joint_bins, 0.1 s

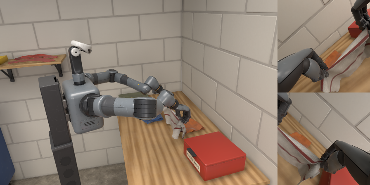R joints 82 85 -96 125 42 -54 87, 594 -229 176, 10 -1 -100, 99 -10 10, 0, tips 15 40 123, 24 53 125, 6 45 123, -13 48 120. L joints 73 46 -74 103 45 -60 64, 637 -14 174, 9 -4 -100, -93 35 -10, 0, tips 16 -35 124, 24 -49 125, 6 -48 125, -13 -48 121. Torso joints 640. Base. Camera -120 -1192 844, 38 85 -37, 90 -43 -6

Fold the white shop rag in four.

128 128 128 128 128 128 128 0 128 128 128 128 128 128 128 128 128 128 128 128 128 128 128 128 128 128 128 0 128 128 128 128 128 128 128 128 128 128 128 128 128 128 128 128
